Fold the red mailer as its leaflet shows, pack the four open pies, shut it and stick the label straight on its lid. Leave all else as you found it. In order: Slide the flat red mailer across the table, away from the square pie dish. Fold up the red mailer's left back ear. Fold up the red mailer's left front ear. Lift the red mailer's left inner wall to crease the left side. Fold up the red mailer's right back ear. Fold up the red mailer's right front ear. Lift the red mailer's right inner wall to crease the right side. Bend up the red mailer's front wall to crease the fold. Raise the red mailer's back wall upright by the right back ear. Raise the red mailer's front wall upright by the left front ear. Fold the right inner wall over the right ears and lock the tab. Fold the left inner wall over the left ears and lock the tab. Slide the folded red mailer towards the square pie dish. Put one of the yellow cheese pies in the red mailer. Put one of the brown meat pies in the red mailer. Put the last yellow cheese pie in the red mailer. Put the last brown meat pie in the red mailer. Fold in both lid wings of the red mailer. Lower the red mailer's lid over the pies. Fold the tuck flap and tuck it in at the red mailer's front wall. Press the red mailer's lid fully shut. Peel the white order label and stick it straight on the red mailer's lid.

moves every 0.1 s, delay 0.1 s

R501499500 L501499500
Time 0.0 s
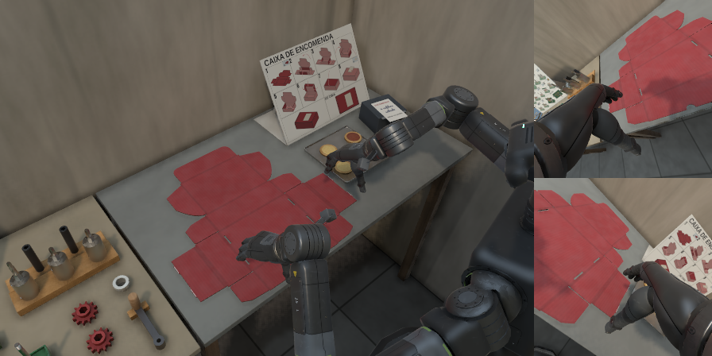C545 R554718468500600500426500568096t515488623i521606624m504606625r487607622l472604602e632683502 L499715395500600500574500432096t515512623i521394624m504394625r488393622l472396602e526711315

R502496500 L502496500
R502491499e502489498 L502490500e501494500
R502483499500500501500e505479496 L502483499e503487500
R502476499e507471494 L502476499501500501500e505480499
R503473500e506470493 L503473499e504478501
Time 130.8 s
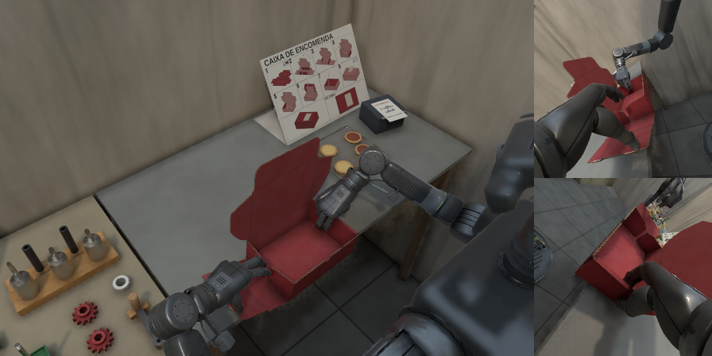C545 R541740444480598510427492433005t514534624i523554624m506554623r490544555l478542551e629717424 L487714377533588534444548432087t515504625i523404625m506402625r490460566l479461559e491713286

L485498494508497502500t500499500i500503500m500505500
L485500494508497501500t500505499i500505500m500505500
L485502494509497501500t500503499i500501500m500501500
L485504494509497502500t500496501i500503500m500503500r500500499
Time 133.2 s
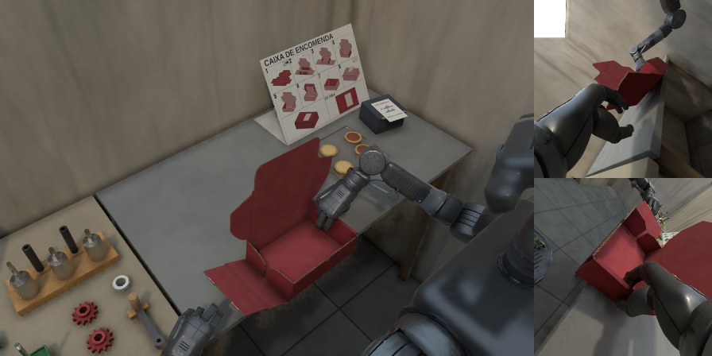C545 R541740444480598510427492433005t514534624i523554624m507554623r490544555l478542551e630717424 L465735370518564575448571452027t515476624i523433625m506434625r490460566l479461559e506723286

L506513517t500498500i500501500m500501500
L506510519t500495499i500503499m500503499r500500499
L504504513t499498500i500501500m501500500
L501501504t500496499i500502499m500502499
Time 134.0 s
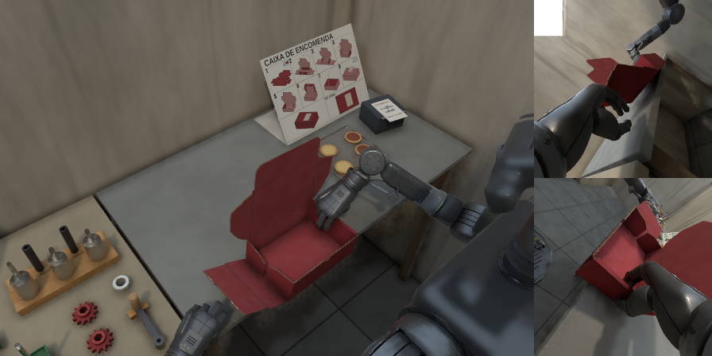C545 R541740444480598510427492433005t514534624i523554624m507554623r490544555l478542551e630717424 L467739375518564575448571452018t515469624i523436625m506436625r490460566l478461559e507724290

R500507498499500499500 Lt500502500
R499507498501500497500
R499507497503500495500 Ll501500500
R499507497504500494500
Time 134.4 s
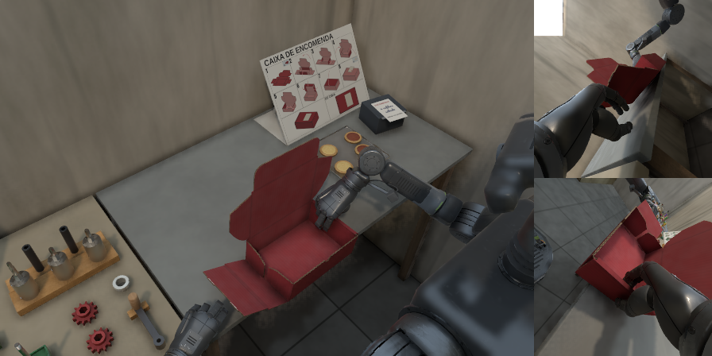C545 R540740444483598513426496433005t514534624i523554624m506554623r490544555l478542551e629717425 L467739375518564575448571452021t515471624i523435625m506435625r490460566l478461559e507724290

R499507497503500494500
R499507498503500494500
R500507498502500495500
hold
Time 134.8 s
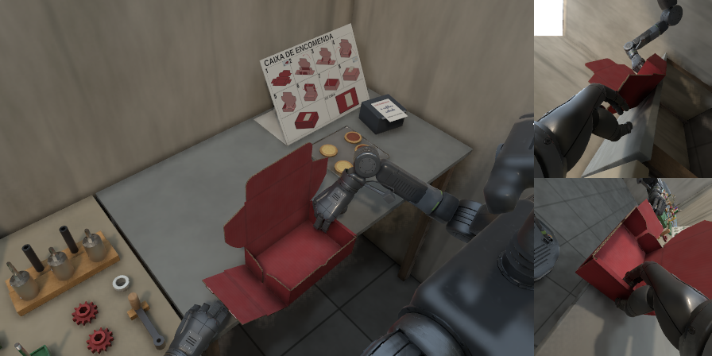C545 R540740444490598518426505433005t514534624i523554624m506554623r490543555l478542551e627716426 L467739375518564575448571452021t515471624i523435625m506435625r490460566l479461559e507724290

hold
L504489510499501500500t500503500i500498500m500498500
L507478518499502501500i500497500m500497500
L510473521499502501500t500505500i500495500m500495500
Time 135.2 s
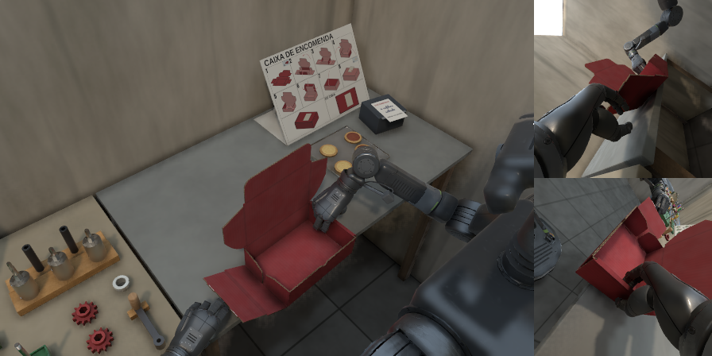C545 R540740443490598518426505433005t514534624i523554624m506554623r490543555l478542551e627716426 L469735378519564574447570452025t515473624i523434625m506434625r490460566l479461559e506724291

L512476518499502501500t500502500i500497500m500497500
L514480515499501501500t500505500i500495500m500495500
L514482513499500502500t500503500i500498500m500497500
L514484513t500506500i500495500m500494500
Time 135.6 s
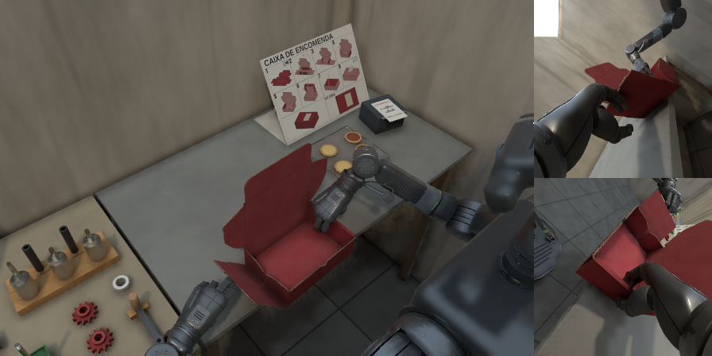C545 R540740444490598518426505433005t514534624i523554624m506554623r490543555l478542551e627716426 L474727384519566573445568452034t515478624i523429625m506429625r490460566l479461559e506724292

L514485513499500501500t500502500i500498500m500497500
L517486516498500501500t500505500i500495500m500493500
L521486519498500502500t500502500i500498500m500496500
L525487523t500504500i500497500m500494500
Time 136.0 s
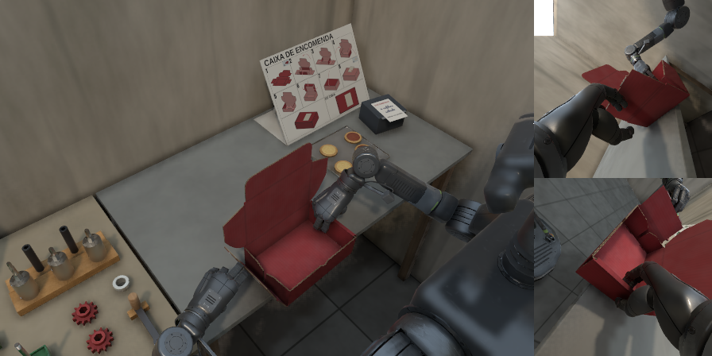C545 R540740444490598518426505433005t514534624i523554624m506554623r490543555l478542551e627716426 L480721390517568571444566451043t515482624i523424625m506423625r490460566l479461559e507725294

L527488524498500502500i500498500m500495500
L525489524496501504500
L522490523494502507500t500502500i500498500m500496500
Rt502517494m500497498 L520495522493503509500m500498500
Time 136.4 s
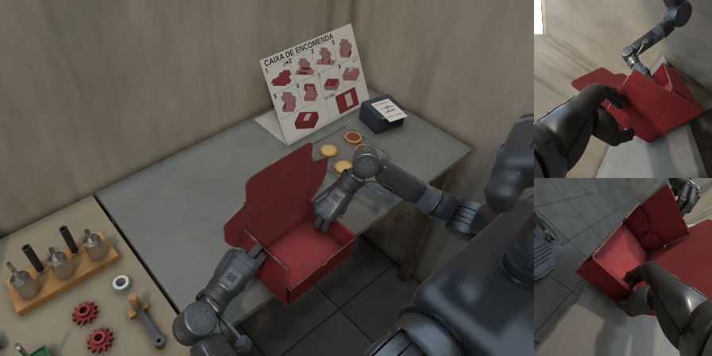C545 R540740444490598518426505433005t514535624i523555624m506554623r490543555l478542551e627716426 L490717399514572568440560448048t515484624i523423625m506419625r490460566l479461559e506725298

R501506499500499499500 L520502520492504510500t500502500i500497500m500501500
L519508518492504510500i501495501
L517512516492504510500t500503500i501492501m500500501
L513515513493504509500t500503500i501490501m500498500
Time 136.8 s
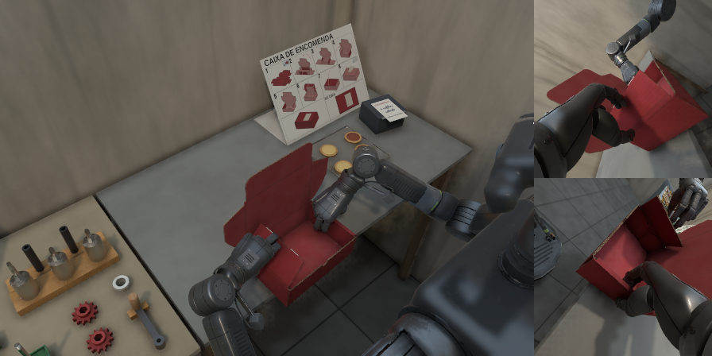C545 R540740444490598518426505433005t514535624i523555624m506554623r490543555l478542551e627716426 L497720405507580559430546446050t515486624i523422625m506419625r490460566l479461559e502724303

L509516509494503508500i501491500m500499500
L505518506494504508500t500504500i501491499m500497499
L504518505493506510500i500493500m500498500
L502518504493509512500i500495500
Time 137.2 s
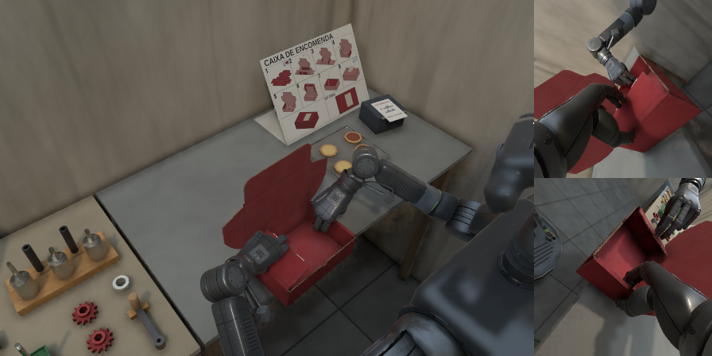C545 R540740443490598519426506432005t514535624i523555624m506554623r490543555l478542551e627716426 L499727408501586552422532447061t514490624i524412625m506416625r490460566l479461559e500723306

L501517503493511513500t501499500i500502500m500501500
L499516501493512513500t501494500i500504500m500502500
L499515500493513513500t501483499i500510500m500507499r500500498l500500498
L499513499494511512500t502470495i499516500m500513497r500500497
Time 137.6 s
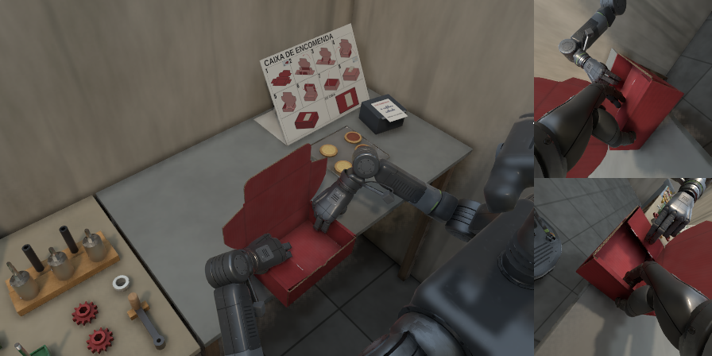C545 R540740443490598519427506432005t514535624i523555624m506554623r490543555l478542551e627716426 L499733408492589544410513458057t515487624i523412625m506418625r490460566l479461559e495719311

L500511498495509510500t503464491i499520499m500516496l500500497
L501510498496507508500t502466491r500500497
L502509499497506507500t503465488i500518496m499512497r500500497l501499498
Rt502517495 L504508500497506506500t501475492i500513497m500507499r500500497l501499498
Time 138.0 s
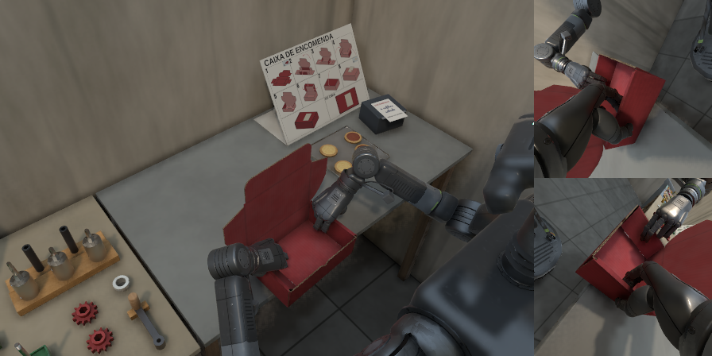C545 R540740444490598519426506433005t514534624i523554624m506554623r490543555l478542551e627716426 L497737406484590540406499467025t516471622i522428625m506435621r490460562l479460556e492717312

R500506499 L505506500498505505500t500486497i500506499m500501502r500500497l501499498e501501504
L505506500498505504500t499494499i500500501m500495503r500500497l500500498
L504507499498504504500t498498500i501497501m500493503l500500498
L502505500499503503500t497500500i501497500m500494501r500499497l500500498
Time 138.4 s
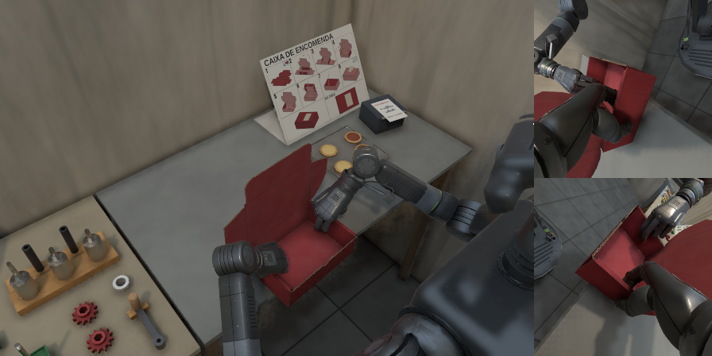C545 R540740444490598519426505433005t514534624i523554624m506554623r490543555l478542551e627716426 L497739406480590539404491473025t517471623i522428625m506434623r491460559l479460553e491717313

Lt497501500i501498500m500495501
Lt498502500i501499500m500496501r499498499l500499499
Lt498503500i501499500m500497501r499499501l500500501
Lr499499502l500500502
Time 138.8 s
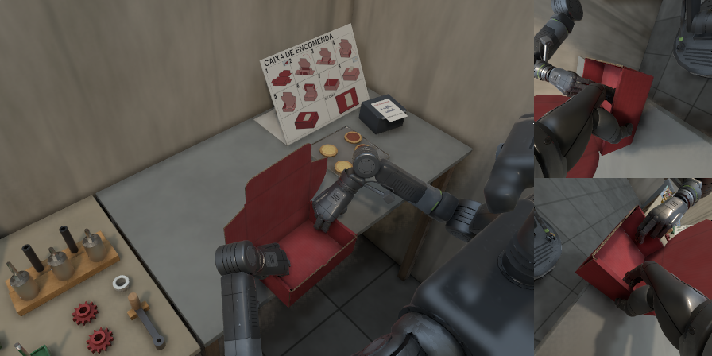C545 R540740444490598519426505433005t514534624i523554624m506554623r490543555l478542551e627716426 L498740406480590539404490474034t515475623i523424625m506429625r490459557l479459552e491717313

Lt499497500i500503500m500502500r500500503
Lt500492499i500505500m500504499r500500501
L499500500t501487498i500508500m500506499r500499499l500500499
L498500500i500507499r500499498l500499498
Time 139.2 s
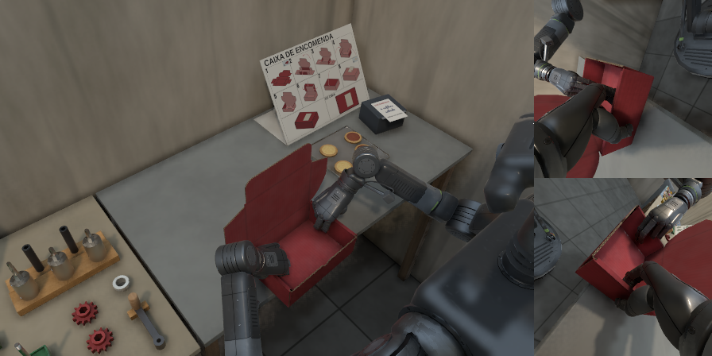C545 R540740444490598519426505432005t514534624i523554624m506554623r490543555l478542551e627716426 L498740406480590539404490474030t515474624i524426625m506432624r490458559l478459554e491717313

Rt501517494 Lt500492499i500505499m500502500r500499497
Lt500496499i500504499m500499500l500499498
Lt499499500i500503500m500498501r500500499l501500500
Lt499500500m500497501r500500501l501501501
Rm500498499 L500500500499499503500t500490498i499507499m500502500r500501503l501501502
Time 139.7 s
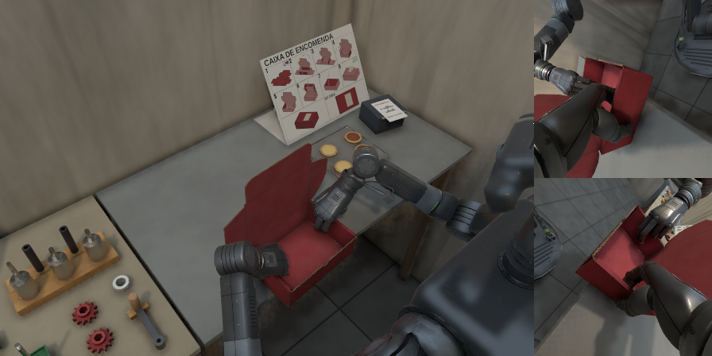C545 R540740444490598519426505432005t514534624i523554624m506554623r490543555l478542551e627716426 L497740406480590539404490474029t515473624i524425625m506433624r490458557l478458552e491717313

L501500500498498507500t502476492i498514497m500510496
L501501500497497510500t504463484i498521494m499517493r500500501
L501501500496497511500i498522494r500499498l500499499
L501501500496497511500t503464483i499522494m500513495l500499498
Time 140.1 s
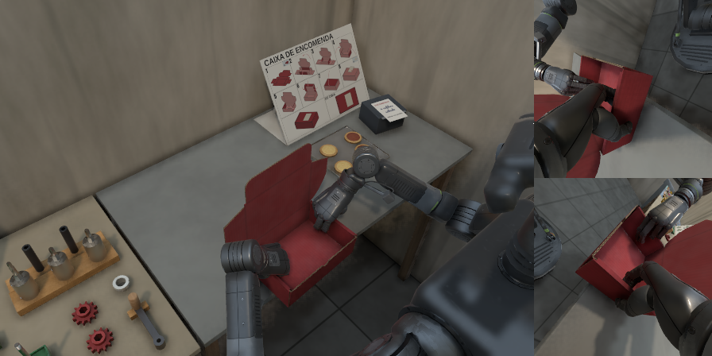C545 R540740444490598519426505433005t514534624i523554624m506554623r490543555l478542551e627716426 L497740405470589536406480471022t517470623i523428625m505438622r490458559l479459553e491716314

L501502500496496512500i499522494r500499498
L501502500497497510500t501465483m500511496r500499498
Li498516495m499509497l500500499
L502501500i498514496m499509497
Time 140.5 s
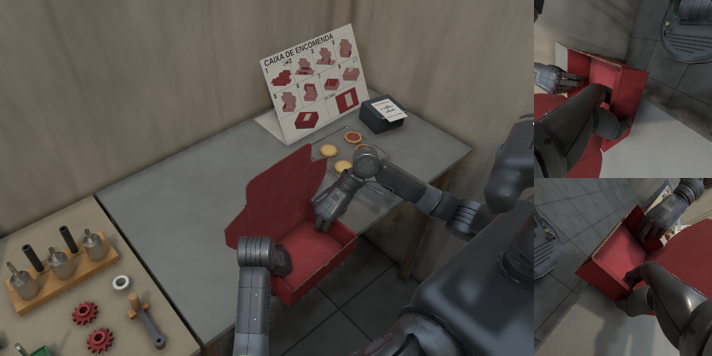C545 R540740444490598519426506433005t514534624i523554623m506554623r490543554l478542551e627716426 L496740405457585530412466468005t518462621i523438623m506445620r490457557l478458551e491716315

L501501500t499470485
L500501499t499468484i498516494m500510495
L499502499
L499502499
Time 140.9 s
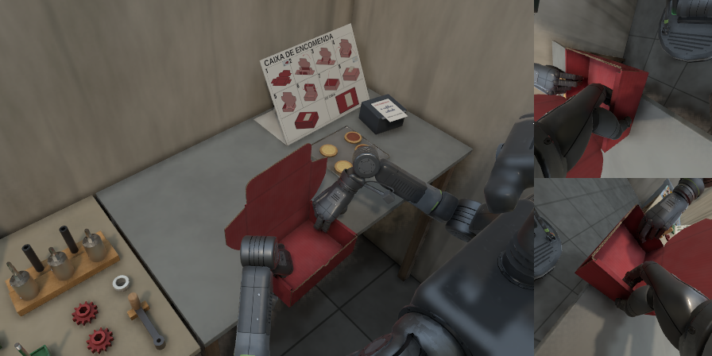C545 R540740444490598519426505433005t514534624i523554623m506554623r490543555l478542551e627716426 L496740405457585530412466468004t518461622i522438624m505446621r490457556l478458551e491716315

Rt502518494 Li499517494m500512494
hold
hold
Lt496468483i498516494m498512493
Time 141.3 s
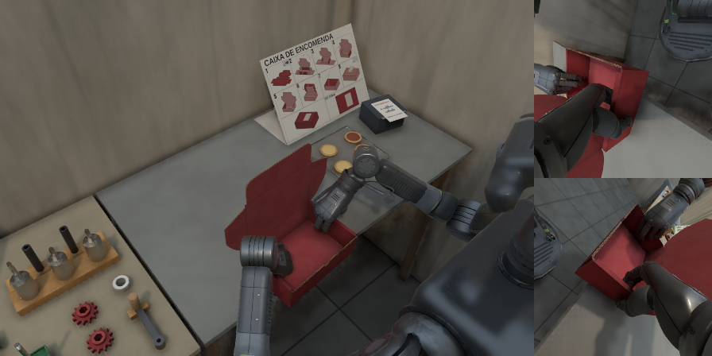C545 R540740444490598519426505432005t514534624i523554623m506554623r490543555l478542551e627716426 L496739405457585531412466468005t520462622i524439624m507446622r490457556l478458551e491716314

hold
hold
hold
Ri500497499 L498501499500496494500t496471486i498515495
L497500499501493488500t494478491i499511497m500508496
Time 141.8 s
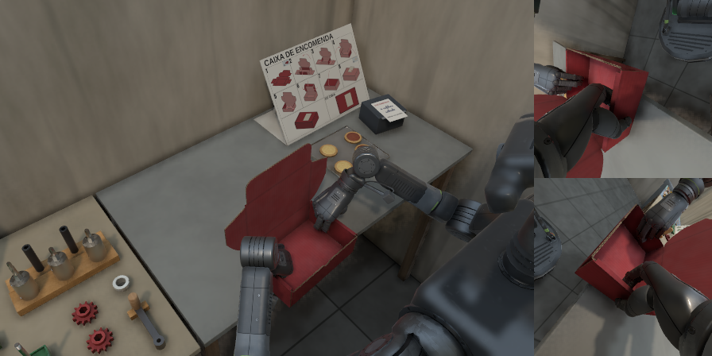C545 R540740444490598519426505432005t514534624i523554623m506554623r490543555l478542551e627716426 L496740404457585530412467467004t518461622i523438624m505446622r490457556l478458551e491716314

L497500499502491484500t493483493i500508497m500506496
L497500500503490484500t492487495i500507498m501505497
L498499500503489484500t493489496i500506498
Rm500498500 L498499500503489484500t495491497i500504499
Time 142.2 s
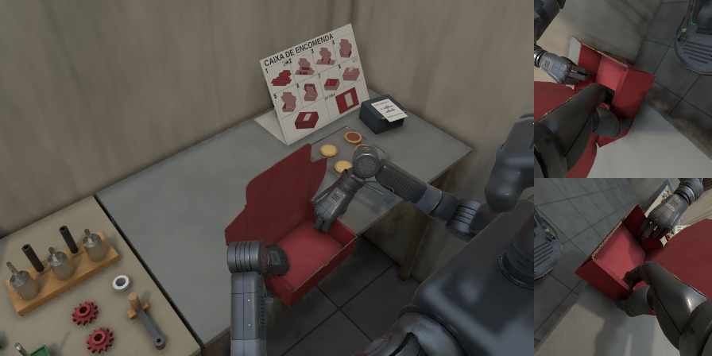C545 R540740444490598519426506432005t514534624i523554624m506554623r490543555l478542551e627716426 L496739404471591529412486455005t515461623i524438625m506444622r490457556l478458551e493718311

L498502500501489484500t497491497i500502500m500505498
L498506500499488486500t499491497i499500500e512507498
Rm500498499 L498511500497487487500t500491497i500499500m499504498
L497515501495487487500i499501499m499503498
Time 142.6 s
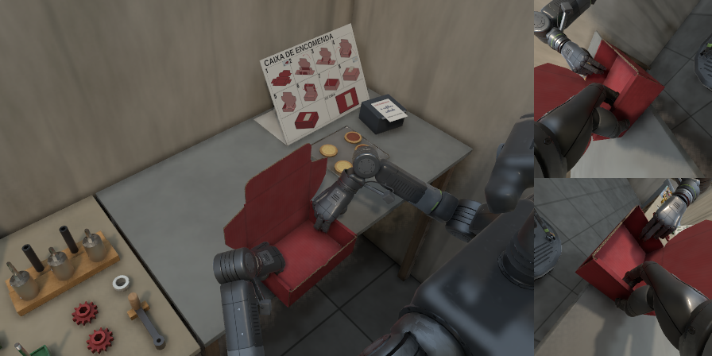C545 R540740444490598519426505433005t514534624i523554624m506554624r490543555l478542551e627715426 L497739404485595527419504442007t511465624i523440624m507445622r490456556l478458551e497720310

L496516500495491491500t505487496m499499501
hold
L495516499t507486496
hold
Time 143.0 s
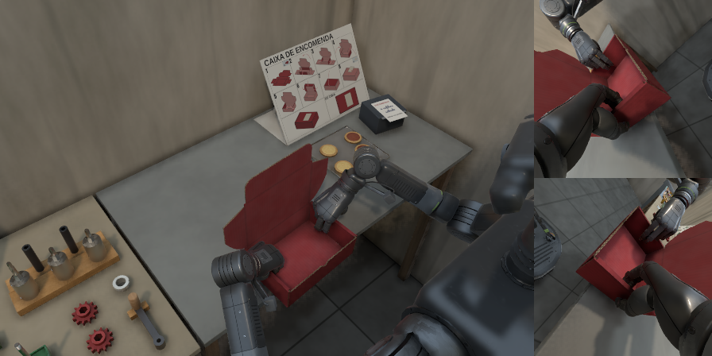C545 R540740443490598519426505432005t514534624i523555624m506554623r490544555l478542551e626715426 L497739404490597524425508434010t510468624i523441623m506445623r490456555l478458551e498721311

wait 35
Rt503518494m499497498
hold
hold
hold
hold
hold
hold
hold
hold
hold
R501501500497502501500t502517494m500497499 L496511499495499498500
R503497500496503502500t502516495m500498499 L496507499494499500500
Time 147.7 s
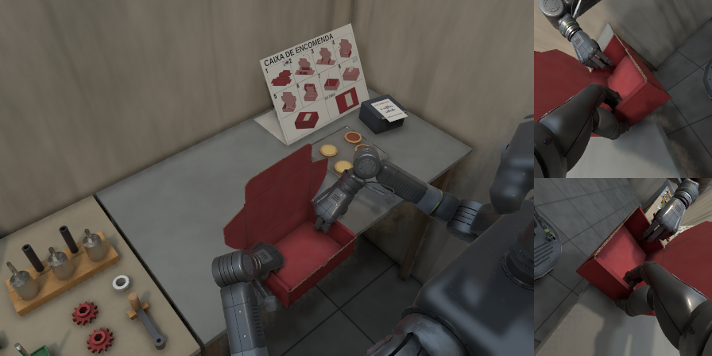C545 R540740443490598519426505432005t514534624i523555624m505554623r490544555l478542551e627716426 L497739404489597524425508434010t511468624i523441623m506444623r490456555l478458551e497721311

R503497501497502502500t502515495 L496504499494500501500
Rt501513496
R501499501 Lm500502499
R500499500500500500500t501512496 L500499500500500500500t502489497
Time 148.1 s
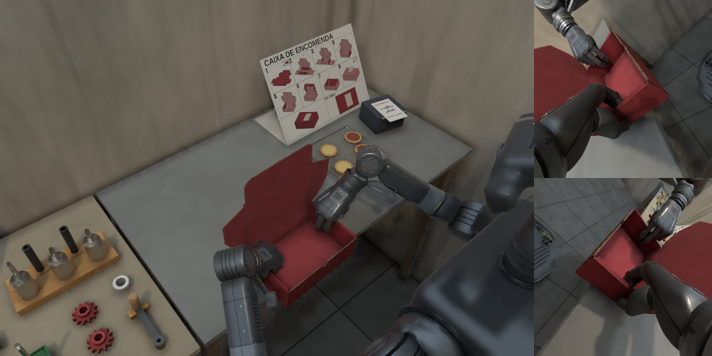C545 R541739443488598516425502434005t515536624i524556624m505556624r490544556l478542551e628716425 L496739404486597519424502435008t514465624i523441623m506443623r490456555l478458551e496720312

hold
R500500500 Li500501500
Lt501490497m500504499
hold
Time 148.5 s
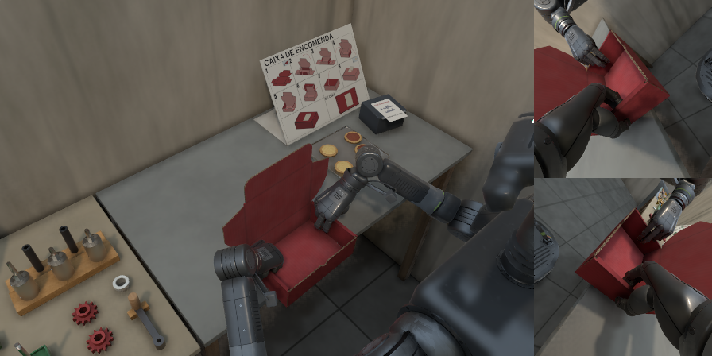C545 R541739443488598516425502434005t515535624i524556624m505556624r490543556l478542551e628716425 L496739404486597519424501435007t514464624i523442623m506443624r490456556l478458551e496720312

hold
R499499502 L498500503498500500500t501489497
R497499506500501501500 L495500507496500500500i500501500
R493499512501502501500t500511497 L490500514496501500500m500505498
R489500518500503501500 L485501521498502500500i500502500
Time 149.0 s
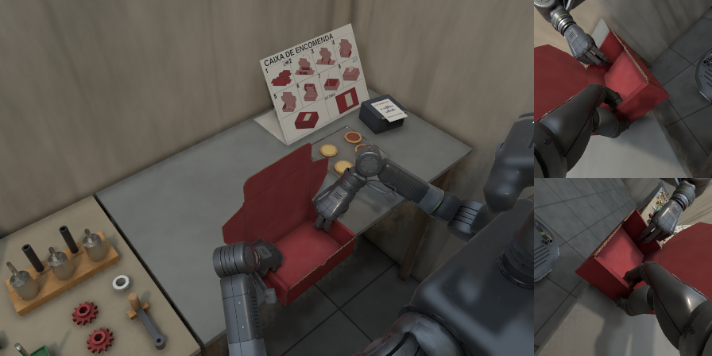C545 R540739445488598516425502434005t515535624i524556624m505556624r490543556l478542551e627716426 L495739406486598516424499435006t514464624i523442624m506443624r490456556l478458551e495718316

R486499521500503500500t500511496 L482501526499502500500t500489497
R486499522500503500500 L481500527500502500500m500506498
R488499519500503500500 L485500522500502500500
R492499514i498495498 L489501516500502500500
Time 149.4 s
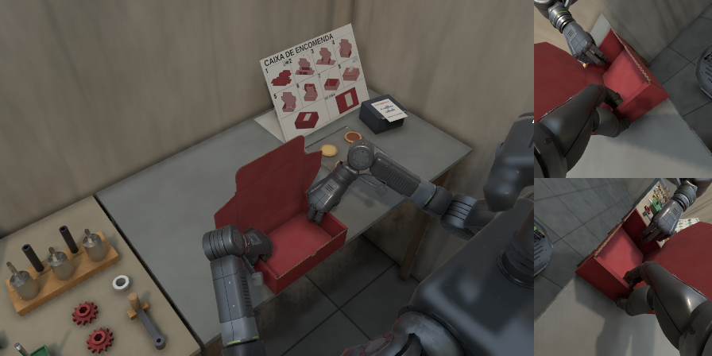C545 R535739453489598517422502437006t515535624i524556624m505556624r490543556l478542551e621713429 L488739416486598515422498437006t514463624i523442624m506443624r490456556l478458551e492714327

R496499507 L494501509
hold
R500499500
Rt500508498i500496499m501498499
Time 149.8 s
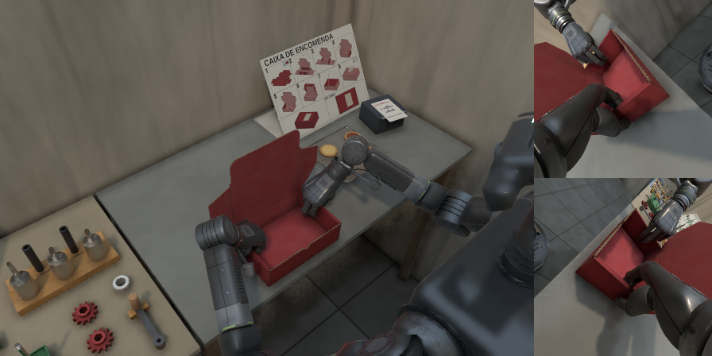C545 R533739456489598517421502438006t515535624i523556624m505556624r490543556l478542551e620712430 L486739419486598515421498439006t514463624i523442624m506443624r490456556l478458551e491713329

Rt500507498i500497499
R501499499500501501500
hold
B504496500
B513486500
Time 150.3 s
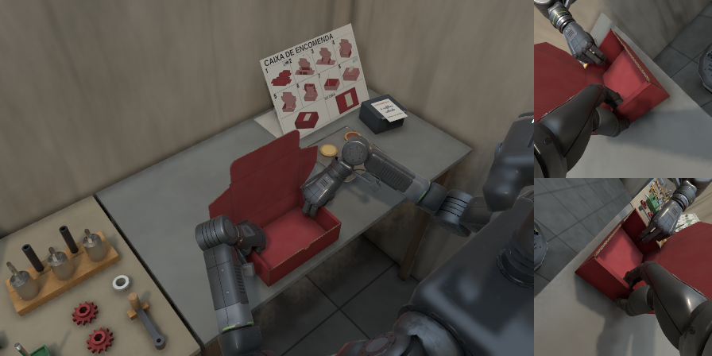C545 R533739456488598517421501439006t514535624i523556624m507556624r490543556l478542551e620712430 L486739419486598516421498439006t514463624i523442624m506443624r490456556l478458551e491713330

Lm499507497 B524475500
Lt499493497i500501500m499506497 B533466501
Lt499494498i501500500 B537461501
Lt499492497 B537461500
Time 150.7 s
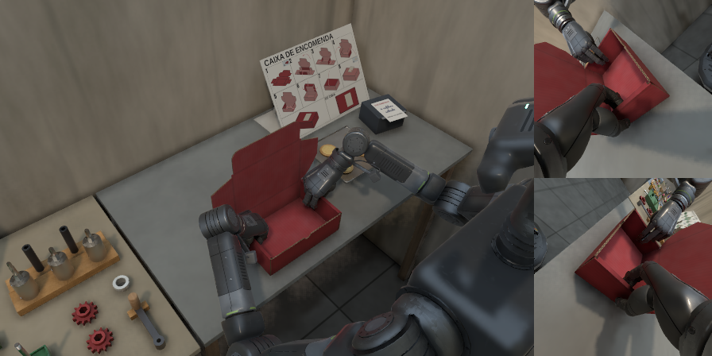C545 R535739471488598517421501439006t514535624i523556624m507556624r490543556l478542551e623712448 L488739434486598516421499438006t513464624i523442624m506443624r490456556l478458551e494713348

Lt499490497i500501500 B531467500
Lt500489496i499502499 B522477500
Rt500510498i499495499m499497499 B510490500
Rt500511497i499494498m499496499 Lm500506497
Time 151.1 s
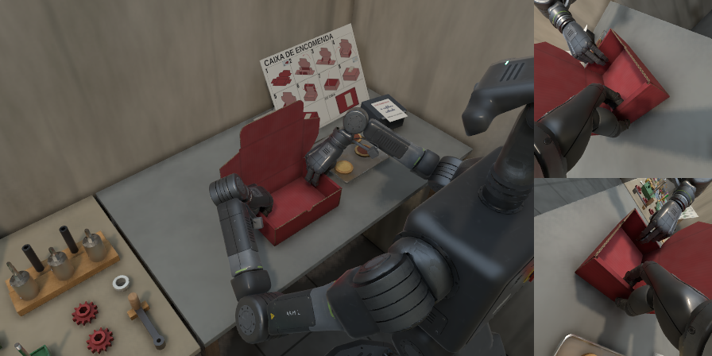C545 R538739490488598517421501439006t514535624i523556624m507556624r490543556l478542551e625712462 L491739453486598515421498438006t513464624i523443624m506444624r490456555l478458551e496713362

Li500501500
Rt500507498i499496499m500497499
hold
Ri499496498
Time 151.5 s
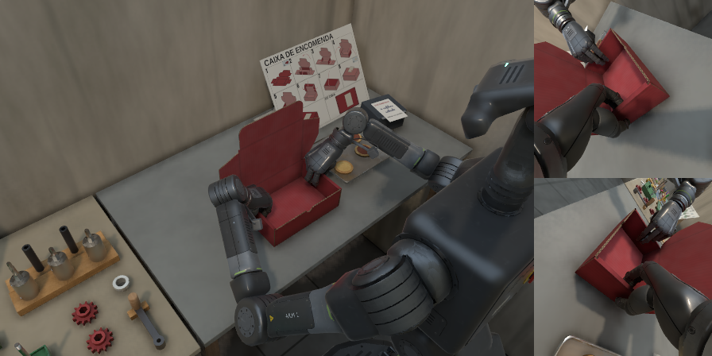C545 R538739487488598517421501439006t514535625i523556625m506556624r490543556l478542551e625712462 L491739451486598516421498438006t513464624i523443624m506443624r490456556l478458551e496713361

hold
L500500499
hold
hold
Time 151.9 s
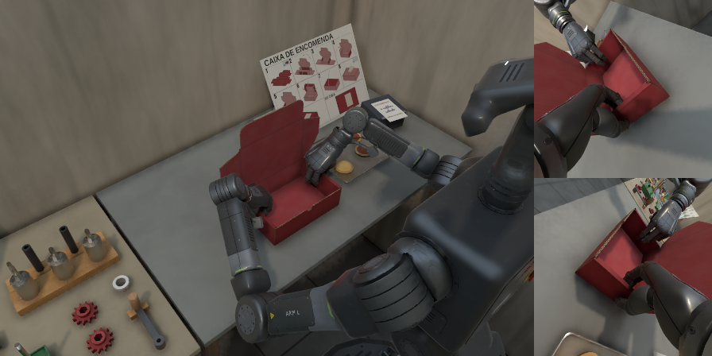C545 R538739488488598517421501439006t514535625i523556624m506556624r490543556l478542551e625712462 L491739452486598515421498438006t513464624i523443624m506444624r490456555l478458551e496713362

Rt500504499i500497499m500498499 L500499499500500500500t499494498m500504498
Rt500501500i500499500m500499500 Lt500499500i500501500m500501500
Rt500499500i500501500m500501500 Lt500501500i500499500m500499500
Rt500499500i500502500m500502500 Lt500501500i500498500m500498500
Rt500498500i500502500m500503500 Lt500502500i500497500m500498500
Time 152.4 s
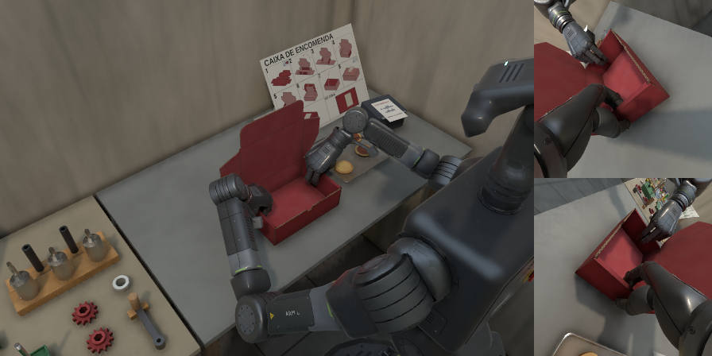C545 R538739488488598517421501439009t514534625i523557625m506557625r490543556l478542551e625712462 L491739452486598515421498439009t513465624i523442624m506442624r490456556l478458551e496713362

Rt500497500i500503500m500503500 Lt500503500i500497500m500497500
Rt500493499i500508500m500507500r500499502l501499502 Lt501508500i500492501m500492501r500502502l500501502
Rt501492499i500509500m500509500r500499504l500499502 Lt501508500i500492501m500492501r500503505l500501503
Rm500508501r500497505l501498505 Lt501507500m500493501r500503509l501503504
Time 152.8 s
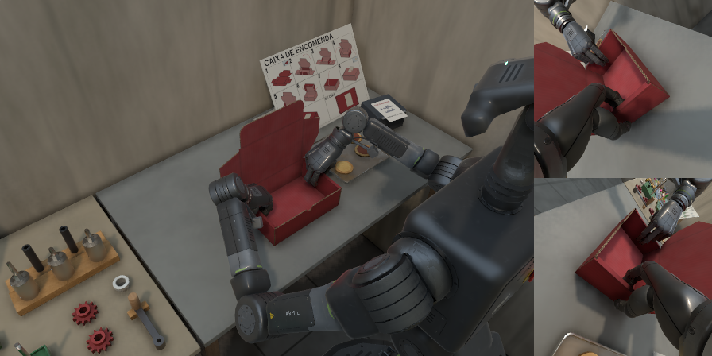C545 R538739488488598517421501439021t514528624i523565625m506564624r490542557l478541552e625712462 L491739452486598515421498438022t514472624i523435625m506435625r490458557l478459552e496713362

Ri500504501r500498507l500499503 Lt501503500r499501508l501501505
Rr500499506l501498505 Lr499501508
Rr500500506l501499504 Lm500499500r500500507l500500503
R500496500t500496501i501504500m500505500r500501507l501499503 L501497500t501504500i501496500m500496500r500500508
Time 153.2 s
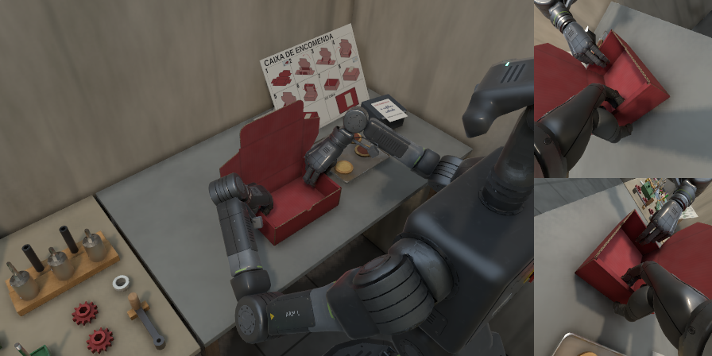C545 R538738488488598517421501439029t515525624i523569626m506568625r490540563l478539558e625712462 L491738452486598516421498438028t514475624i523432625m506432625r490461564l478460557e496713362

R500483500499500500500t500495501i501505500m500506500r500500506 L500483500500501499500t501506500i501494500m500494500r500499508l500500502
R501471500499500501500r500500505l500500501 L500469500501501498500t500505500
R501463500499501502500r500500499 L499460500502501498500t500503500i500497500r500500501
R502463498r500500498 L501462498501501498500r500501497
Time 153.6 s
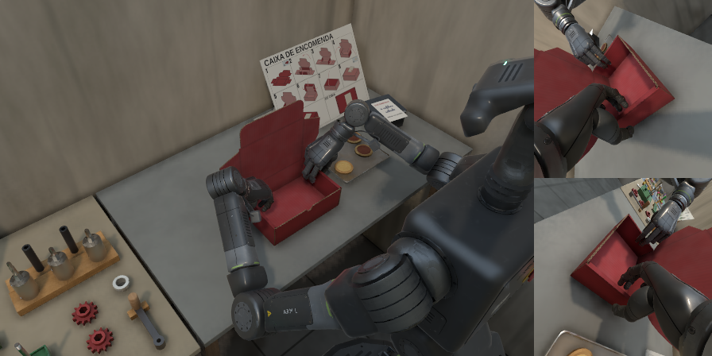C545 R538730488487598516421499439039t515520625i524573626m506574625r490540569l479539559e624710464 L490729452488598517421501439039t515480624i524426625m506426625r490460572l478461559e493710363

R501465498499500501500 L501463498
R504471500499502500500t500497500i500503500m500502500r500500498 L498469497503502501500r500500498
R511483504496507498500t500491500i500509500m500508500r500500499 L492479493507506504500r500500498
R519493508495512497500t500486500i500514500m500513500 L487488488511510506500
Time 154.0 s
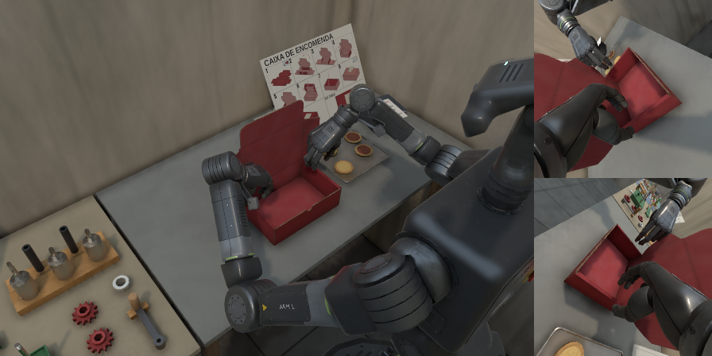C545 R540719489487598515418498442045t515517625i524577626m506577626r490540566l478539559e624706467 L489717451487597522418502442040t515480624i524426625m506426625r490461568l478461559e490707364

R524500510493515496500t500485500i500515500m500515500 L485492485514512507500r500500498
R526502510493516495500 L485492485515512507500
R526503510492516495500 L485493486514512508500r500499499
R524504512493517496500 L484493487514512508500
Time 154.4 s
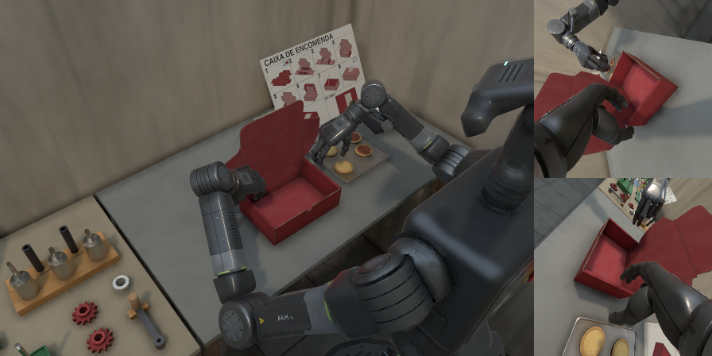C545 R549719492496600507408499461073t515503625i524591626m506591626r490540566l478539559e630707467 L483714446483589542410503457040t515481624i524426625m506426625r490460567l478461559e488708355

R521508513495517497500 L483493487514512508500
R516510513497518498500 L483493488514512507500
R512513513499518499500 L483492492514513506500
R509514514500518500500e508510490 L483491497514513504500
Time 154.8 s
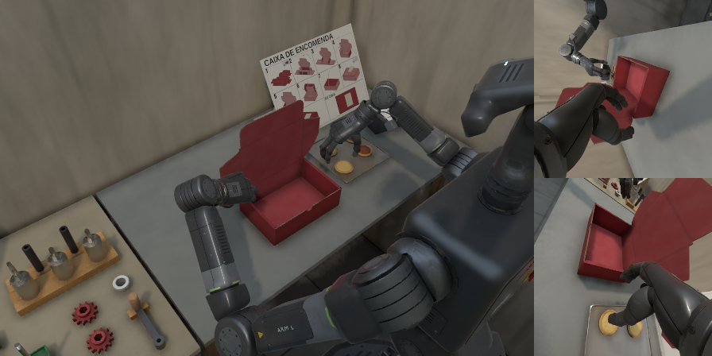C545 R556723498499600502401500484074t515502625i524591626m506592626r490540566l478539559e637709465 L476711443484577561404501473040t515481624i524426625m506426625r490460566l478460559e487708349

R508516514500518500500 L482490503514514502500
R507517514500519500500 L481490507514514501500
R507516515500519500500 L481490509514514501500
R508516515500519500500 L482491508514514501500
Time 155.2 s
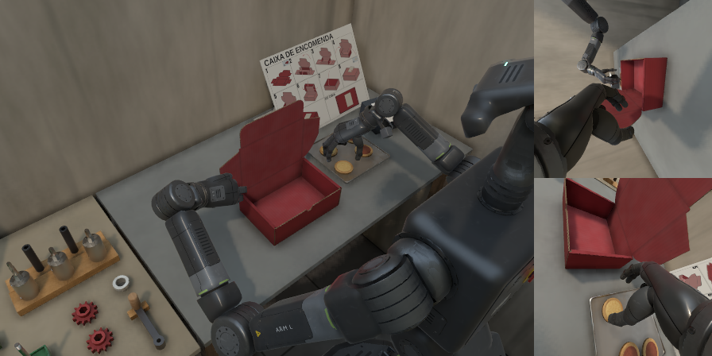C545 R559730504500600501400500510074t515502625i524591626m506592626r490540566l478539559e639713461 L469707446496564577400503492040t515481624i524426625m506426625r490460566l478460559e485705352

R508516514500519500500 L482490508514514501500
R507513512501516500500 L481490509514515501500
R504507507501509500500 L481490509514515501500
L484491508512512501500
